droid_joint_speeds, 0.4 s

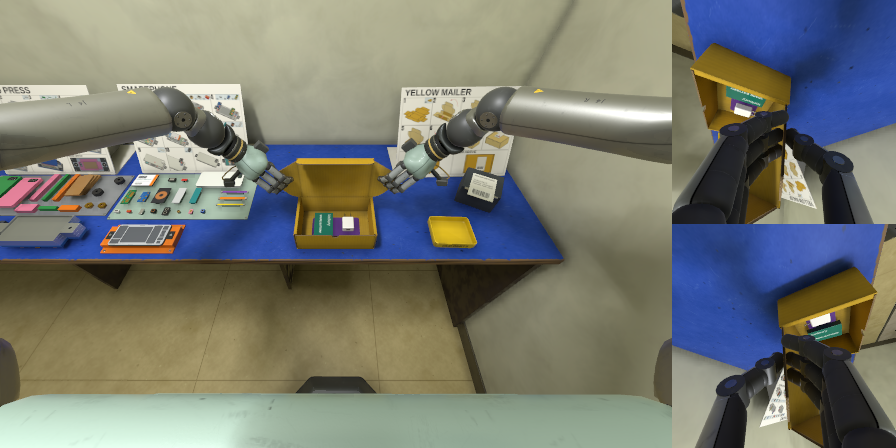R joints 104 41 -119 85 -36 26 -13, 663 -150 156, 19 55 -81, -93 36 3, 0, tips 0 -7 144, 23 6 146, 0 8 146, -23 7 146. L joints 102 42 -115 85 -39 25 -15, 662 153 153, 19 -55 -82, 93 37 -3, 0, tips 0 8 144, 23 -4 146, 0 -7 146, -23 -6 146. Torso joints 722. Base. Head 0 52. Camera 132 0 641, 61 0 -79, 0 -100 0

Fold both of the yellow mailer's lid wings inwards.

[-0.10, 0.22, 0.20, 0.50, 0.01, -0.71, 0.83, 1.00, 0.000, 0.000, 0.000, 0.000, 0.000, 0.000, 0.000, 0.000, 0.000, 0.000, 0.000, 0.000, -0.06, 0.21, 0.12, 0.49, 0.09, -0.65, 0.86, 1.00, 0.000, 0.000, 0.000, 0.000, 0.000, 0.000, 0.000, 0.000, 0.000, 0.000, 0.000, 0.000, 0.000, 0.000, 0.000, 0.000, 0.00, 0.00]
